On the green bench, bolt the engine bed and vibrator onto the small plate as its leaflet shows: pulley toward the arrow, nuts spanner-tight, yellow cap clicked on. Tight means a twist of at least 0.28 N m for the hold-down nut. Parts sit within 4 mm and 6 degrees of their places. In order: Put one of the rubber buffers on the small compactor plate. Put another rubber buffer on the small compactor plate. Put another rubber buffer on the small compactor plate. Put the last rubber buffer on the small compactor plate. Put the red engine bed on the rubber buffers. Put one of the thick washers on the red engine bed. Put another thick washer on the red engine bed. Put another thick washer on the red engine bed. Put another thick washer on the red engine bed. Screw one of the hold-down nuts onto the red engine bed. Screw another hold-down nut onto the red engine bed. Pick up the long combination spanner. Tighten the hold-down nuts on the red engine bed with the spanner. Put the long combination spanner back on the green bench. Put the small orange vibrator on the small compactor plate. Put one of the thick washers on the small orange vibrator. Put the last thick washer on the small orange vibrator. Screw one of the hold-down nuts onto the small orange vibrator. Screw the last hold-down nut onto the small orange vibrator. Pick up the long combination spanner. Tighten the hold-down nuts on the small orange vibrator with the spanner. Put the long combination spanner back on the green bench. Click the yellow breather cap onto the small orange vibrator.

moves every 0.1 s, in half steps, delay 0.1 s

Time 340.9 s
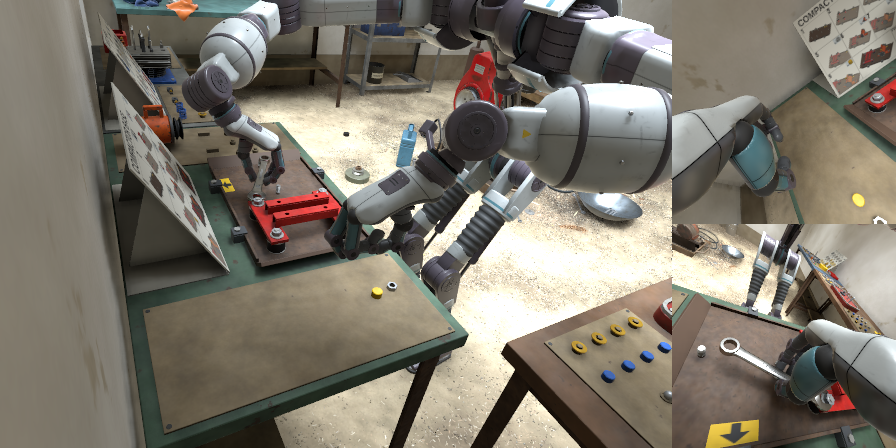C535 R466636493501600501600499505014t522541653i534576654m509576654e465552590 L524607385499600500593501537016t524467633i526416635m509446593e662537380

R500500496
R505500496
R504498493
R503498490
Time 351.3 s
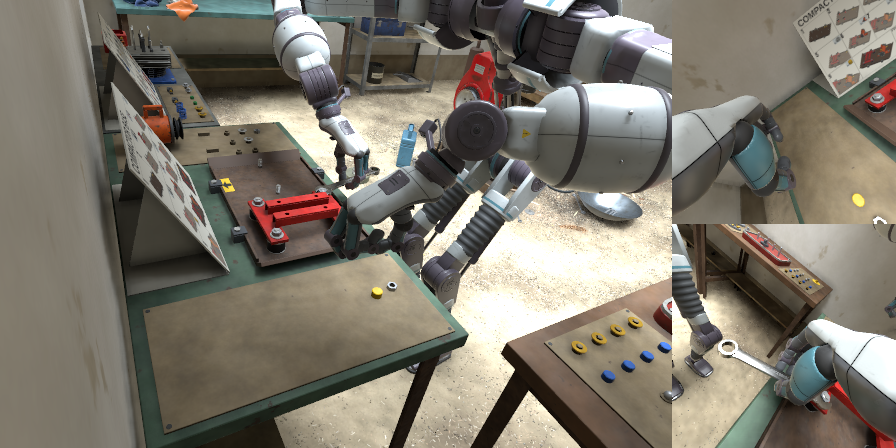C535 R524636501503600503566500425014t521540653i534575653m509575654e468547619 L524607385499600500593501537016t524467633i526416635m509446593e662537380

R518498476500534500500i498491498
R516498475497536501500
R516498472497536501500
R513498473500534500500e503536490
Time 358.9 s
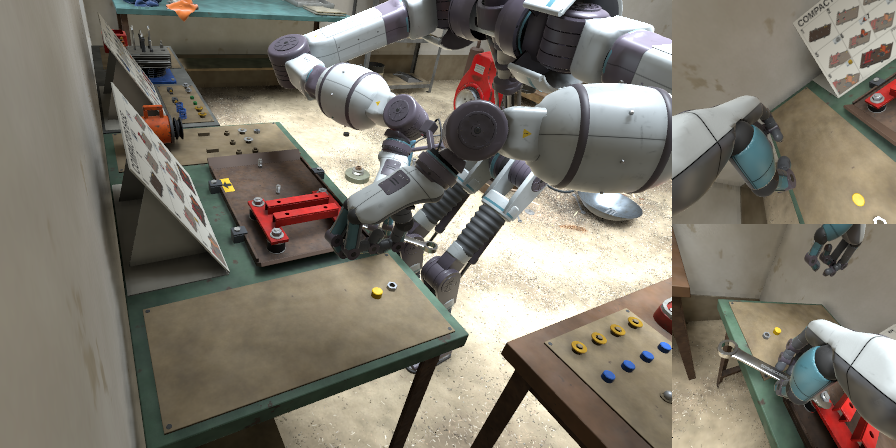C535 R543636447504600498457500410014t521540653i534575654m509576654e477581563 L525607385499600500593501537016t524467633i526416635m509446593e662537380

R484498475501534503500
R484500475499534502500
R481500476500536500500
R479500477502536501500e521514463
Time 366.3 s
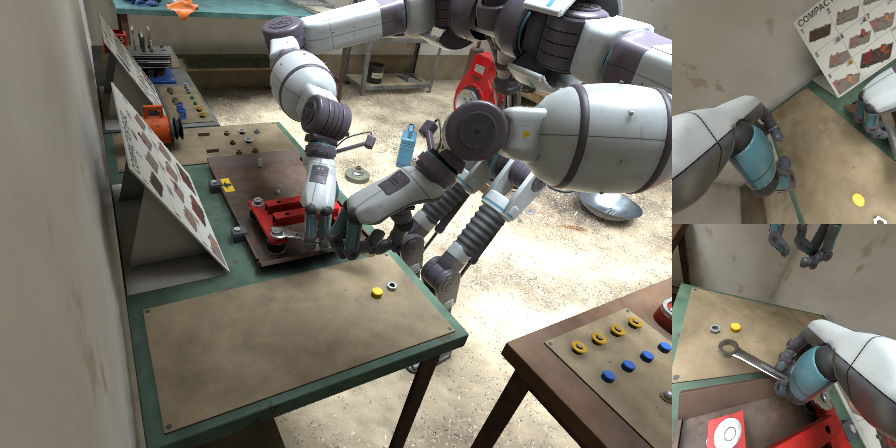C535 R507636434504600499484500401014t522540653i534575654m509575654e472570570 L524607385499600500593501537016t524467633i526416635m509446593e662537380

R496498482501522498500
R494500474500532500500
R492500473499536502500
R491498472499536502500
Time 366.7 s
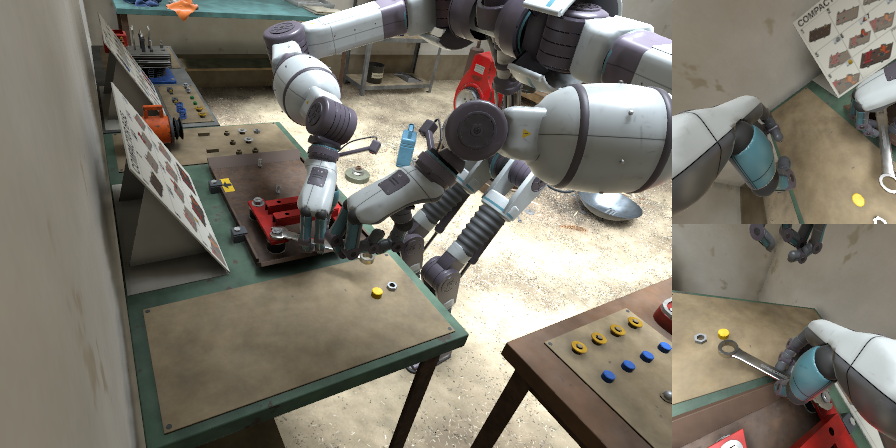C535 R506636430505600499468500405014t522540653i534575654m509575654e473573567 L524607385499600500593501537016t524467633i526416635m509446593e662537380

R490500474500536500500e515512465
R487500474500536500500e514510462
R484498475499536502500e516512463
R482500474501536503500e517512461
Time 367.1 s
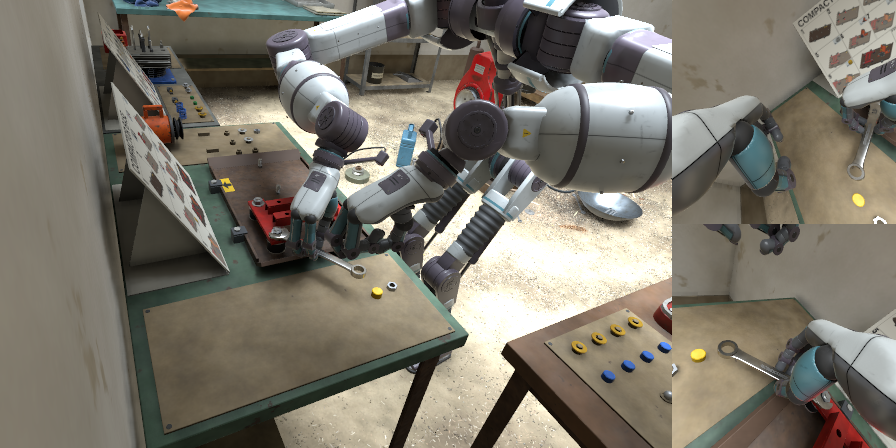C535 R503636425505600498444501417014t522540653i534575654m509575654e476576560 L524607385499600500593501537016t524467633i526416635m509446593e662537380

R481498476501534503500e517508461
R483500481500530500500e516508468
R484500484500526500500
R486500488499518502500
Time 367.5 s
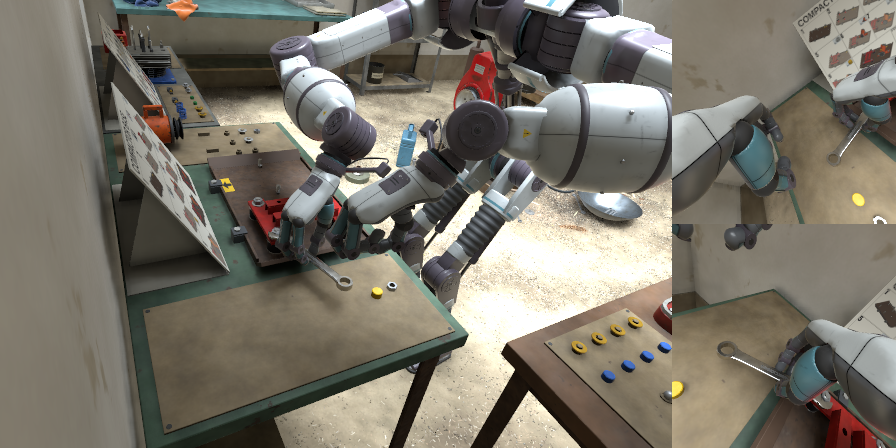C535 R500636421504600497426501432014t521540653i534574653m509575654e480579552 L525607385499600500593501537016t524467633i526416635m509446593e662537380

hold
hold
hold
hold
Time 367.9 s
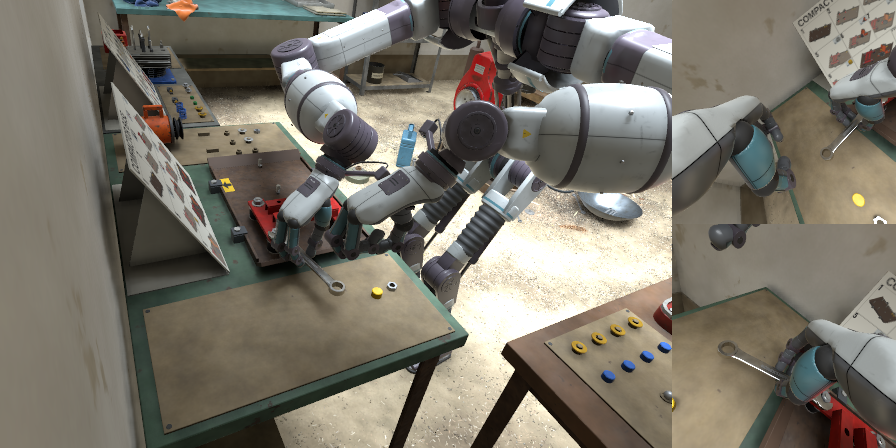C535 R499636420503600496422500437014t522540653i534574653m509575654e481580550 L524607385499600500593501537016t524467633i526416635m509446593e662537380

R492498493502510501500
R485500489500522500500
R482500487500526500500
R480500486500524500500
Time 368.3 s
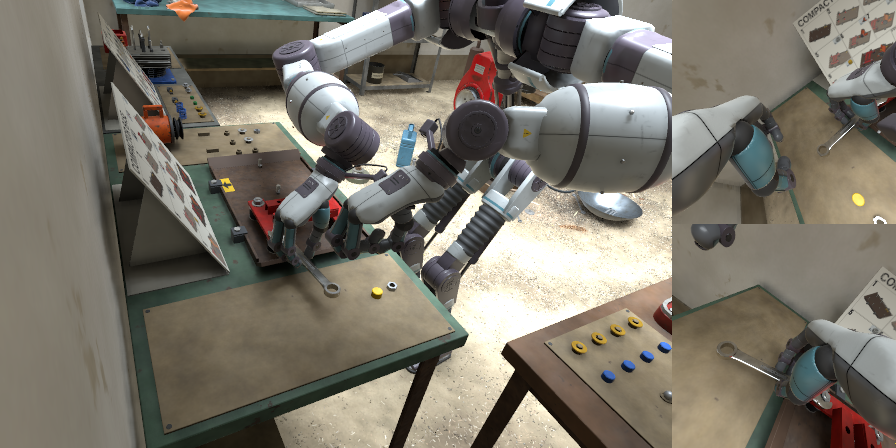C535 R497636419503600496417500445014t521540653i534574653m509575654e482580548 L525607385499600500593501537016t524467633i526416635m509446593e662537380

R483500490500520500500e508498477
R483500493499516502500t504525492i498494499m499491496
R489500496499510502500
hold
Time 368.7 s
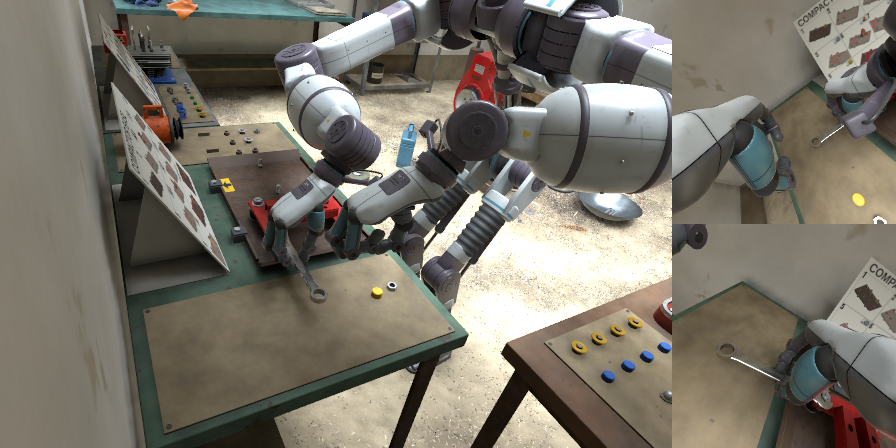C535 R495636417502600496410500456014t521539653i533574654m509574654e484581543 L525607385499600500593501537016t524467633i526416635m509446593e662537380

R496500500
hold
R496500500502502501500
R492500498502508501500t503524492i499492497
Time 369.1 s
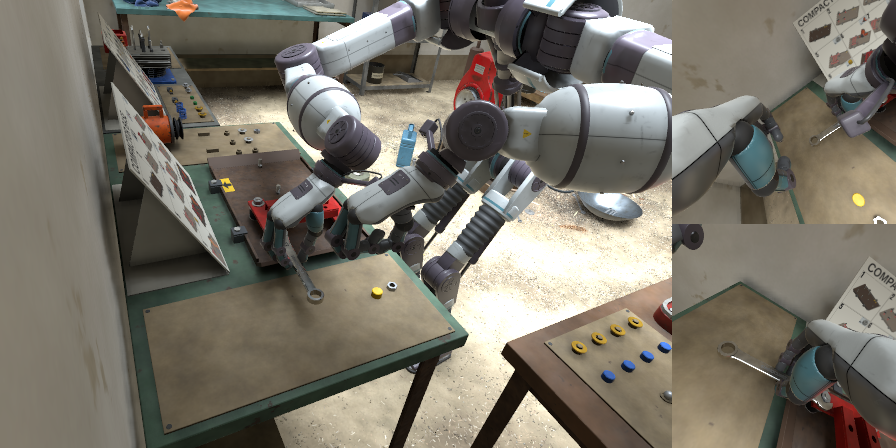C535 R494636417502600496410500457014t522540653i533574654m509575654e485581543 L524607385499600500593501537016t524467633i526416635m509446593e662537380

R489500496500514500500
R486500497500514500500
R486500497500512500500
R489500496500508500500
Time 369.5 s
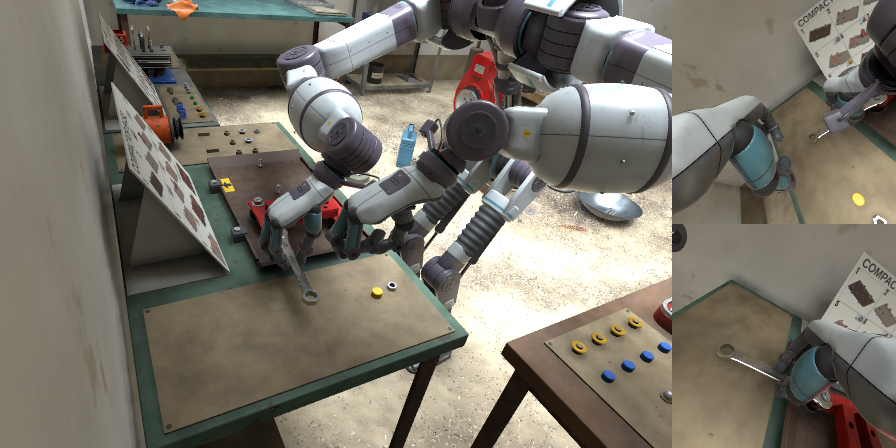C535 R493636416502600496406500465014t521539653i533573654m509574654e486582541 L525607385499600500593501537016t524467633i526416635m509446593e662537380

hold
hold
hold
R501500503500494500500
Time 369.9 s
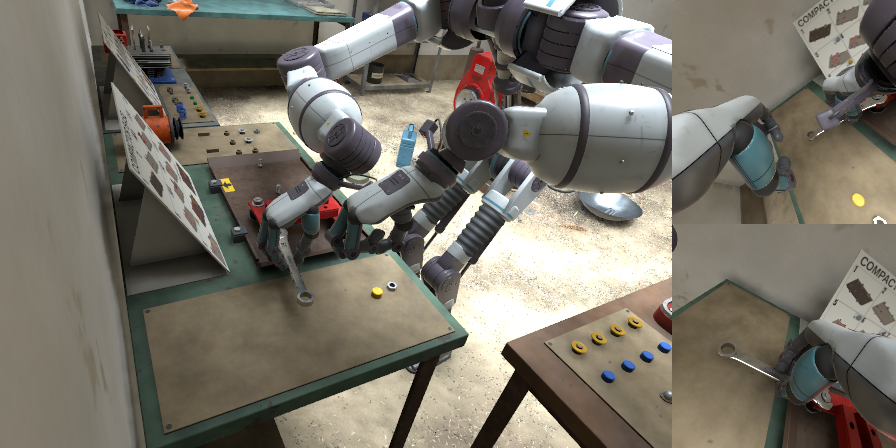C535 R492636415502600496406500467014t521539653i533574654m509575654e487582540 L524607385499600500593501537016t524467633i526416635m509446593e662537380

R507500504500490500500
R507500499500492500500
R507500495
R510498490
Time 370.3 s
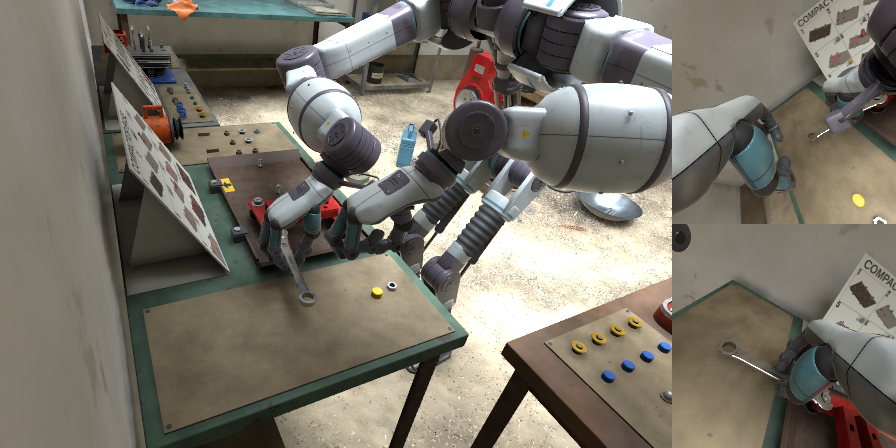C535 R493636416502600496407500462014t522540653i533575654m509575654e486582541 L524607385499600500593501537016t524467633i526416635m509446593e662537380

R513498485e506494485
R514498483e506492481
R511496485
R509492489
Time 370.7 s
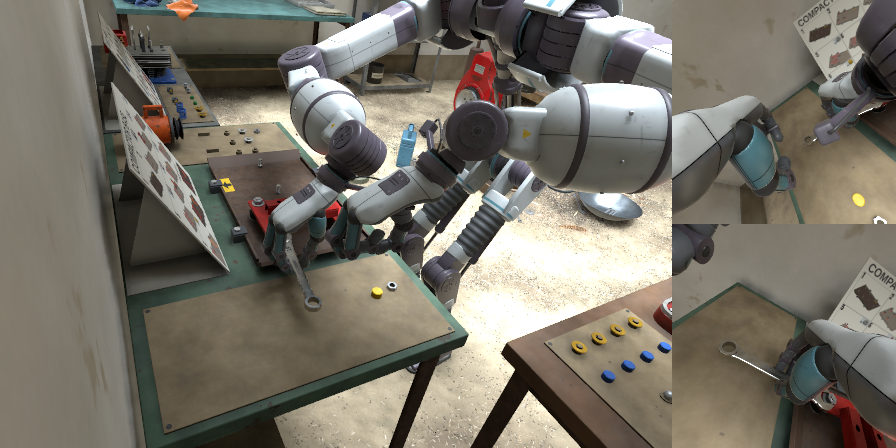C535 R496636412502600496408500462014t522540653i533575654m509575654e487581538 L525607385499600500593501537016t524467633i526416635m509446593e662537380

R508482491
R506476494
R501472498
R502468505500498500500
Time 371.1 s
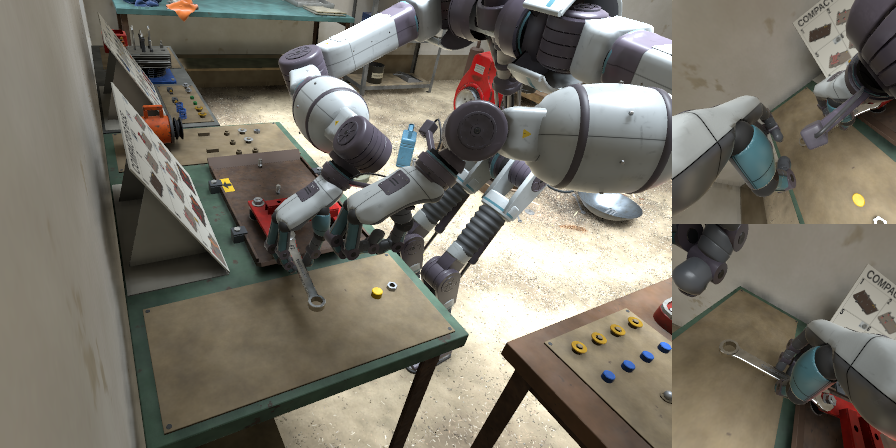C535 R497632411502600496407500462014t522540653i533575654m509575654e488580535 L524607385499600500593501537016t524467633i526416635m509446593e662537380

R506466510500494500500
R511472518500484500500
R517482523500474500500e476484535
R519490527500468500500e474486543
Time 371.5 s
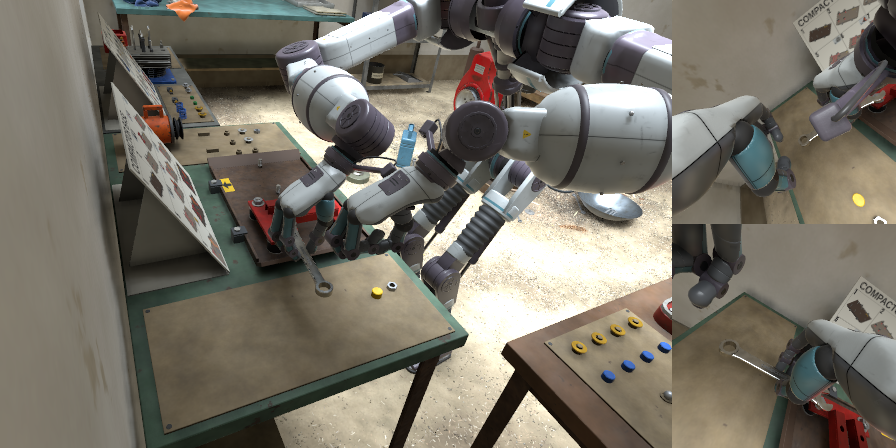C535 R499626413502600496411500454014t522540653i533575654m509575654e486578538 L524607385499600500593501537016t524467633i526416635m509446593e662537380

R520492530501464498500e473490547
R521496532501462498500e474494550
R520496530501464498500e475494548
R520498530499464497500e478494547
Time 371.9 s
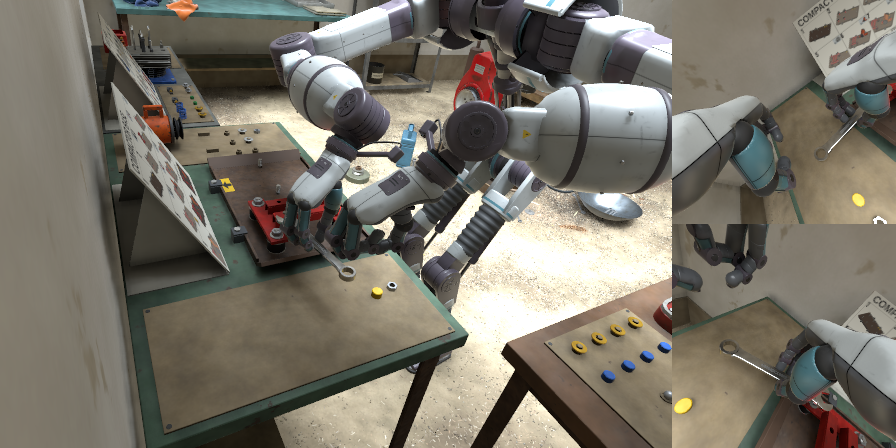C535 R503625420502600497426500432014t522540653i533575654m509575654e480575548 L524607385499600500593501537016t524467633i526416635m509446593e662537380

R520498530499464497500e480494548
R519498531501464498500e482492545
R520502530501462498500e484492544
R520504530499462497500e485490542
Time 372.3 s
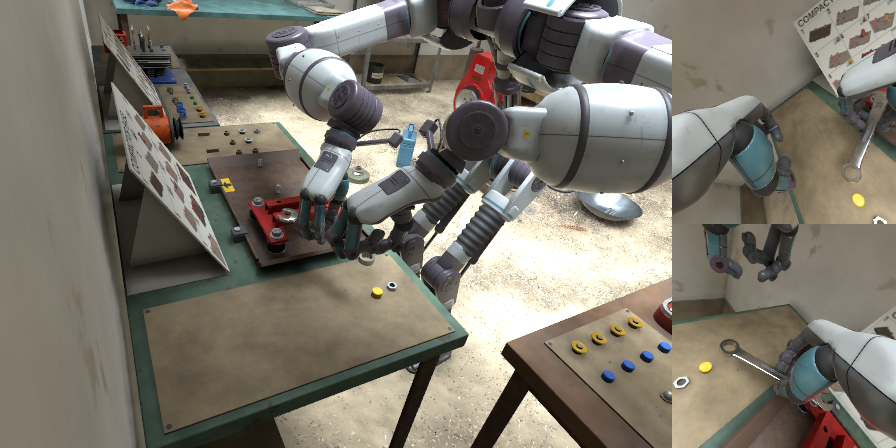C535 R508625426503600498447500415014t522540653i533575654m509575654e476574557 L524607385499600500593501537016t524467633i526416635m509446593e662537380

R520504530499464497500e486490541
R520506530499466497500e487492536
R518506526501466498500
R513510521501470498500t501523492
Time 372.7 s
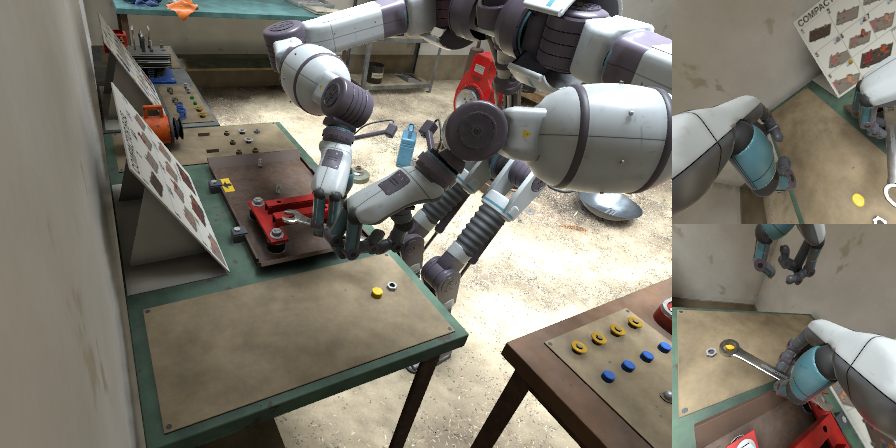C535 R512626433504600499471500404014t522540653i533575654m509575654e473572566 L524607385499600500593501537016t524467633i526416635m509446593e662537380

R510512515499478497500
R507520508499488497500
R503522504500494500500
R499522502
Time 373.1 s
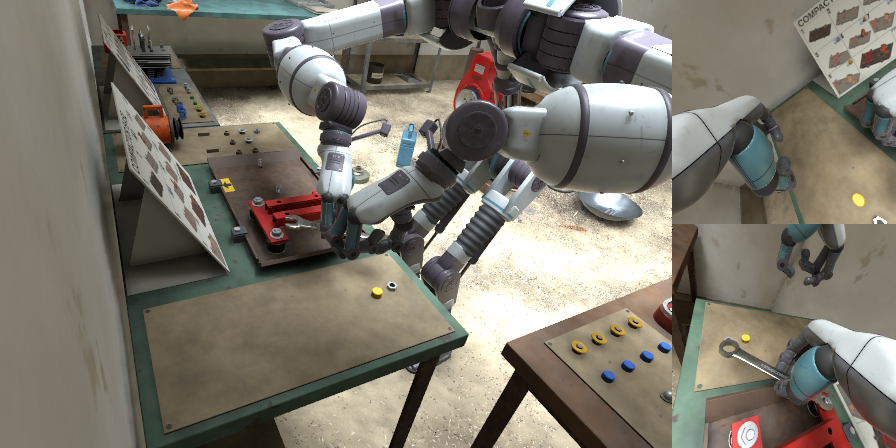C535 R514630435505600499485500401014t521541653i533575654m509575654e472572570 L524607385499600500593501537016t524467633i526416635m509446593e662537380

R500518500
R500518500
R500516500
hold
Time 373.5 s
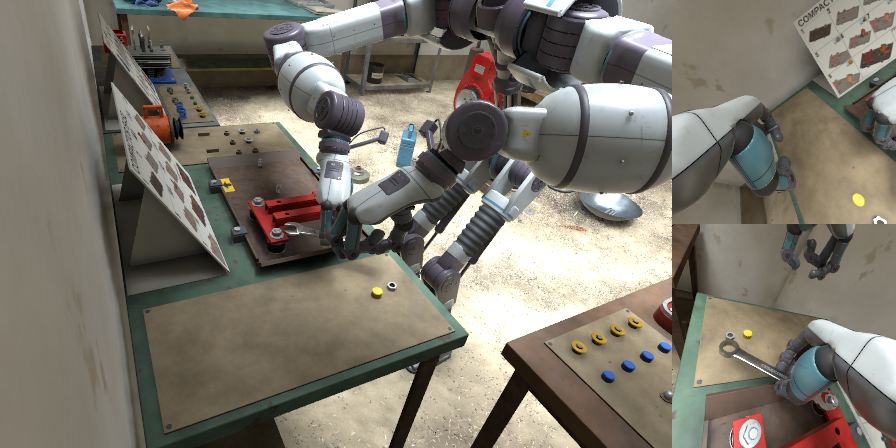C535 R514634435505600499486500401014t521541653i533575654m509575654e473574570 L524607385499600500593501537016t524467633i526416635m509446593e662537380

hold
hold
R499500502500498500500
R497502505499496497500
R493504505499494497500e495490509
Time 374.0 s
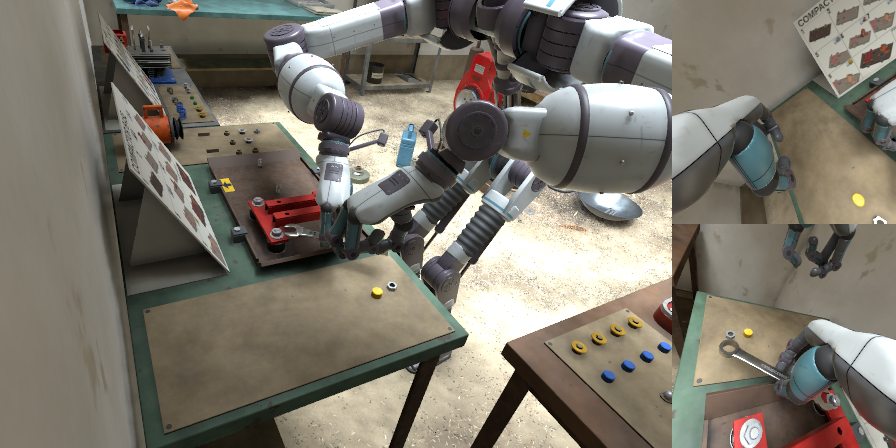C535 R514635435505600499486500401014t521541653i533575654m509575654e473575570 L524607385499600500593501537016t524467633i526416635m509446593e662537380

R489502503
R489500499
R492502498
R495502497
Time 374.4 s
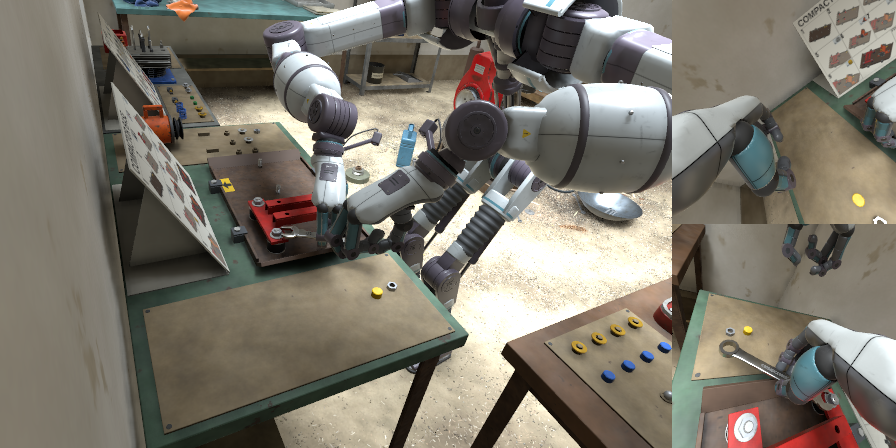C535 R512636436506600499489500401014t521541653i533575654m509575654e472574572 L524607385499600500593501537016t524467633i526416635m509446593e662537380

R495502497
hold
R497498505
R497498505
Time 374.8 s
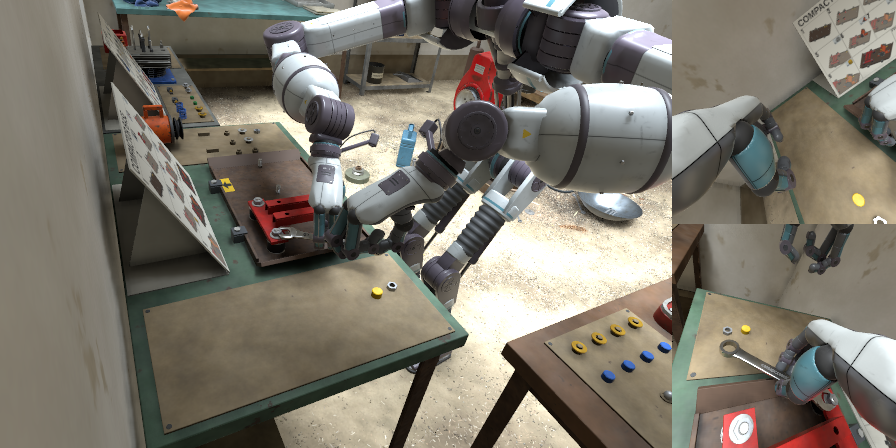C535 R511636436506600499489500401014t521541653i533575654m509575654e473574571 L524607385499600500593501537016t524467633i526416635m509446593e662537380

R497500498
hold
R497498501
R495498502
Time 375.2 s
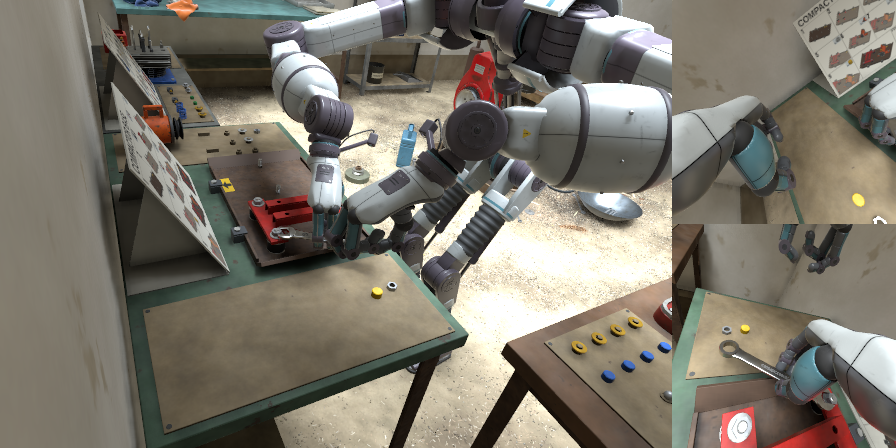C535 R510636436506600499489500401014t521541653i533575654m509575654e473574572 L524607385499600500593501537016t524467633i526416635m509446593e662537380

R494498499
R493500496
R492500498
R491500500
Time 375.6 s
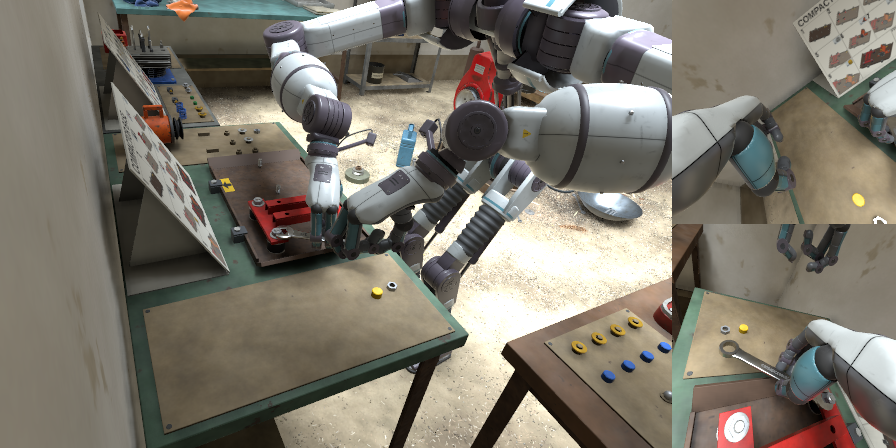C535 R509636435506600499489500401014t521541653i533575654m509575654e472573572 L524607385499600500593501537016t524467633i526416635m509446593e662537380

R491498500
R491498500
R491498500
hold
